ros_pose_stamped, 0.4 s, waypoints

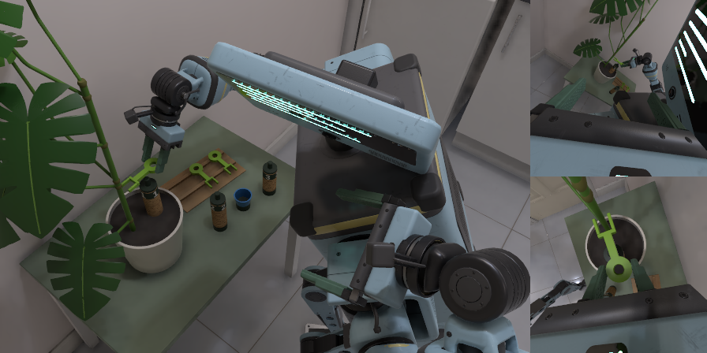R 551 -151 318, 27 34 -90, 78 -63 0, 43. L 157 256 677, 71 -52 -47, -34 -84 41, 110. Base. Camera 224 615 1226, 4 -64 -77, -100 -8 2
right_pose: {position: {x: 0.5515, y: -0.1515, z: 0.3177}, orientation: {x: -0.880, y: -0.420, z: -0.201, w: 0.095}}
right_gripper: {position: 0.0429}
left_pose: {position: {x: 0.1570, y: 0.2564, z: 0.6765}, orientation: {x: 0.856, y: -0.062, z: 0.434, w: 0.272}}
left_gripper: {position: 0.1100}
base: {forward: 0.0000, left: 0.0000, turn_left: 0.000}

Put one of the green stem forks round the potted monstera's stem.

right_pose: {position: {x: 0.5611, y: -0.1260, z: 0.3166}, orientation: {x: -0.879, y: -0.421, z: -0.201, w: 0.098}}
right_gripper: {position: 0.0380}
left_pose: {position: {x: 0.1572, y: 0.2563, z: 0.6765}, orientation: {x: 0.856, y: -0.062, z: 0.434, w: 0.272}}
